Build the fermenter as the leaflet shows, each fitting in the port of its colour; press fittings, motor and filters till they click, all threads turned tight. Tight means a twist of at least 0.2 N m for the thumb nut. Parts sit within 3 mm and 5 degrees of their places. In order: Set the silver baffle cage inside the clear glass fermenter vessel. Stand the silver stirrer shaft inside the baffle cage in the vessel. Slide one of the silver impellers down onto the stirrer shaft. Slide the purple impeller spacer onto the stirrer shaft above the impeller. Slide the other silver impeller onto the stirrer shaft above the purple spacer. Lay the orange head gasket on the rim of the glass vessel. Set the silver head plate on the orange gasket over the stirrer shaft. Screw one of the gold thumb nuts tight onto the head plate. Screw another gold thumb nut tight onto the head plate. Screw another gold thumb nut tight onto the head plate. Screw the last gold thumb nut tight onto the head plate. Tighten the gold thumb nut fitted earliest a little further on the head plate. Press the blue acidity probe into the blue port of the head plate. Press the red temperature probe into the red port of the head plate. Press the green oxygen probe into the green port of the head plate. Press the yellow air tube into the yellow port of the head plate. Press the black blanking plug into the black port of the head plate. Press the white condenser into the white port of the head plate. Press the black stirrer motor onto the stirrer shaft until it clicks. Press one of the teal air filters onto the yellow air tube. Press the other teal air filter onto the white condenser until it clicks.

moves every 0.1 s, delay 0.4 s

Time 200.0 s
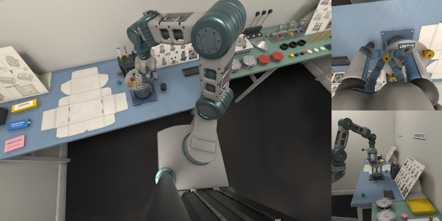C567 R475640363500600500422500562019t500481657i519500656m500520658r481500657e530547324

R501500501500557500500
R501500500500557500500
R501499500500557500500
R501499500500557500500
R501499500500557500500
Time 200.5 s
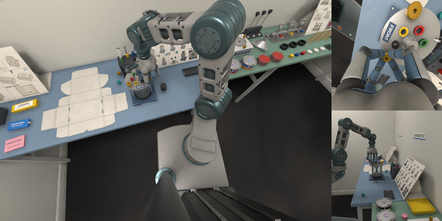C567 R475640363500600500514500599019t500481657i519500657m500520658r481500657e529547324

R501499500500557500500
R501499500500557500500e500500500
R501499500501557499500
R501499500501543500500
R501499500500521500500
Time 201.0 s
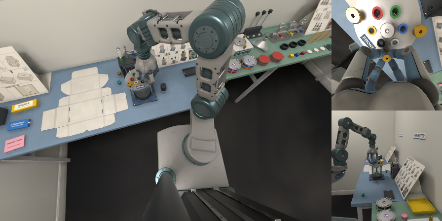C567 R475640363500600500592500538019t500481657i519500657m500519658r481500657e528546323

hold
hold
Rt500514493m499478488r521500489
R501499500500496500500t500507497i490500495m500489495r511500495
R501499500500491500500t500499500i501500500m500501500r499500500
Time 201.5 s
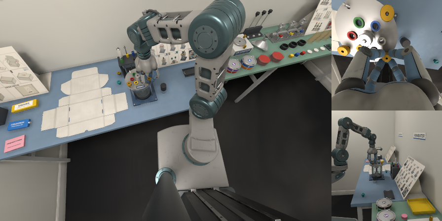C567 R475640363500600500595500469019t500481657i519500656m500519658r480500657e528546323

R501499500500480500500t500498500i502500500m500502500r498500500
R501500500500467500500t500496500i504500500m500504500r496500500
R500500499500453500500t500495499i506500500m500506499r495500499
R500500499500444500500t500496499m500505499
R500500500500440500500i502500501m500502500r498500500
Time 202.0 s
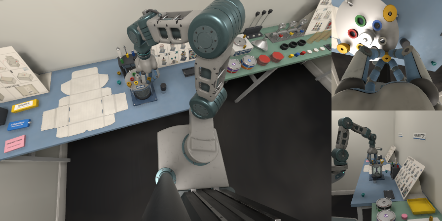C567 R475640363500600500598500478023t500479658i521500657m500521658r479500658e528546323

R500500500500439500500
R500500500500439500500
R500500500500440500500t500501501
R500500500499440500500
R500500500499439500500
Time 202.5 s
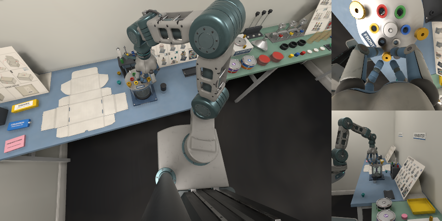C567 R475640363500600500576500565034t500474657i526500657m500526657r474500657e528546324

R500499500499439500500
R500499500500439500500
R500500500500439500500
R500501500500440500500
R500500500499440500500
